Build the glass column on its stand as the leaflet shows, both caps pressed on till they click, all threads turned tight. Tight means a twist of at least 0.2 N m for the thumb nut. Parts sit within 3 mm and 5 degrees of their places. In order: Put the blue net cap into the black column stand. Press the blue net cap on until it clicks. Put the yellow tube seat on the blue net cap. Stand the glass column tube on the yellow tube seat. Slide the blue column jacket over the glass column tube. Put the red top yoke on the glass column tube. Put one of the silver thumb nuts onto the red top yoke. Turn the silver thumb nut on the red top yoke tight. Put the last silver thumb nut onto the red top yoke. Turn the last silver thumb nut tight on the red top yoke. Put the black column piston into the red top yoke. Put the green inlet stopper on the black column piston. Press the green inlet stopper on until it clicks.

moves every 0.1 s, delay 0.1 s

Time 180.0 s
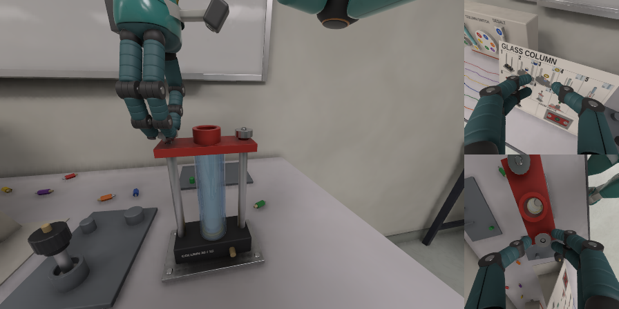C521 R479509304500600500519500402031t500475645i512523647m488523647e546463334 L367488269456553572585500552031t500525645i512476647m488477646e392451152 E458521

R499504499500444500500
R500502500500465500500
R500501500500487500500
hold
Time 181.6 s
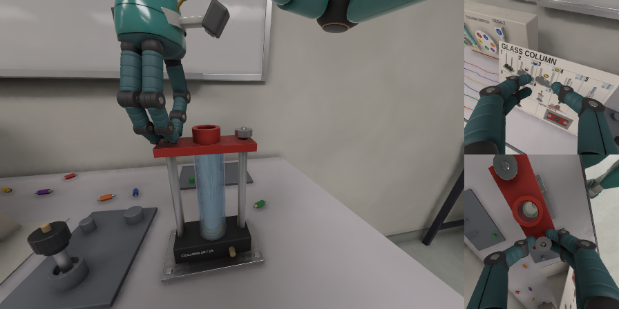C521 R480511304500600500462500407016t500483645i512514646m488519647e548462334 L367488269456553572585500552031t500525645i512476647m488477646e392451152 E458521

R499499500500560501500t500515494m500485495
R499500501500560501500
R499499502500560501500e500493500
R499499502500561501500
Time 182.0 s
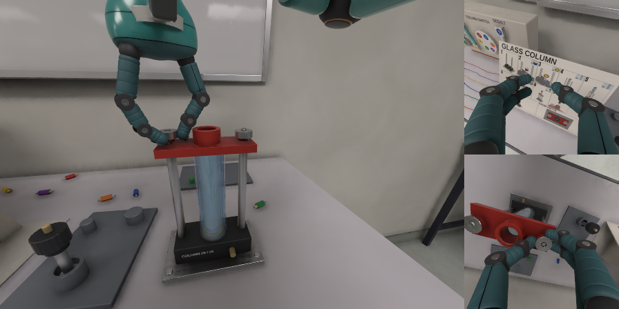C521 R480511304500600500405500470016t500484645i512514646m488519647e548460334 L367488269456553572585500552031t500525645i512476647m488477646e392451152 E458521

R499500502500560500500
R499499503500560500500
R500499503500560501500e501492498
R500500503500561501500
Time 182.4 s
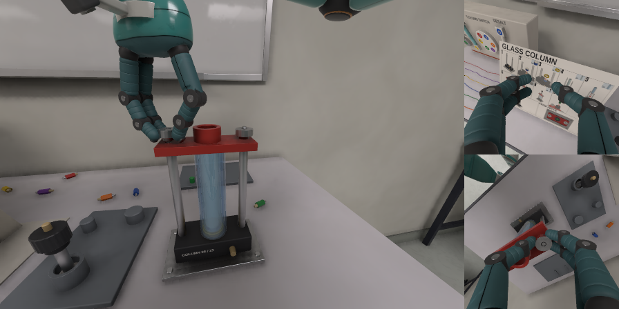C521 R480511303500600500411500545016t500484645i512514646m488519647e547458334 L367487269456553572585500552031t500525645i512476647m488477646e392451152 E458521

R501500503500561501500
R501500503500560500500
R502499503500560500500e502493499
R502499503500560500500
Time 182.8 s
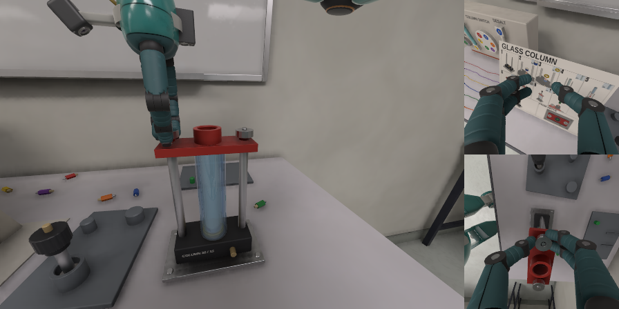C521 R479511303500600500478500598016t500483645i512514646m488518647e548456333 L367488269456553572585500552031t500525645i512476647m488477646e392451152 E458521

R503500503500556500500
R503500502500535500500
R504500501500514500500
hold
